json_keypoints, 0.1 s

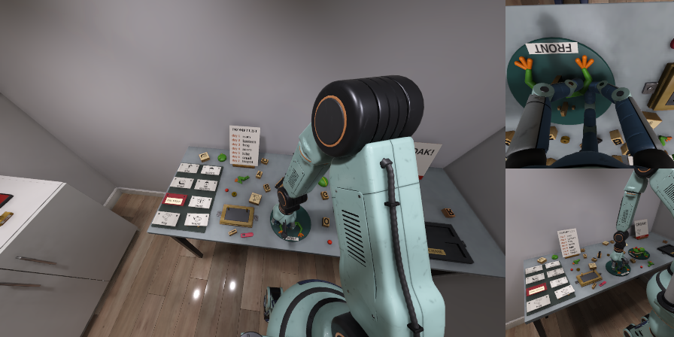R 321 125 27, 0 1 -100, 53 85 1, 6, tips 0 -20 146, 6 3 147, -6 4 147. Base. Camera 42 218 766, 61 7 -79, 11 -99 0
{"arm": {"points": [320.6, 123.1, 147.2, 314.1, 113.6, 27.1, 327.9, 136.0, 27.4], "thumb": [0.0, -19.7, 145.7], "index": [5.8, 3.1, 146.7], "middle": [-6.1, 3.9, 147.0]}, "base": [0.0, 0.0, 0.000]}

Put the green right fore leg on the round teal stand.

{"arm": {"points": [320.6, 122.9, 146.8, 315.8, 116.2, 26.7, 326.3, 133.2, 27.0], "thumb": [0.0, -17.7, 145.2], "index": [1.8, 1.1, 144.7], "middle": [-2.1, 1.4, 145.0]}}
